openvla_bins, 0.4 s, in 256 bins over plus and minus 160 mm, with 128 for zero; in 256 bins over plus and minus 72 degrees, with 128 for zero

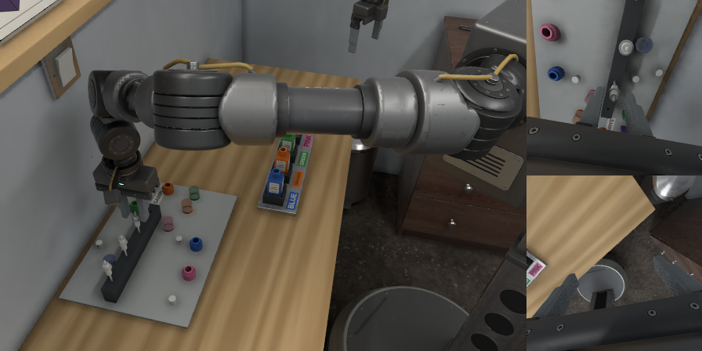R 292 -387 1322, -3 73 68, 68 -49 55, 110. L -264 77 943, -2 73 68, -97 -17 15, 30. Base. Camera 815, 3 -73 -68

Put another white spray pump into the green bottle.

128 128 128 128 128 128 255 128 129 129 128 128 128 70 128 128 128
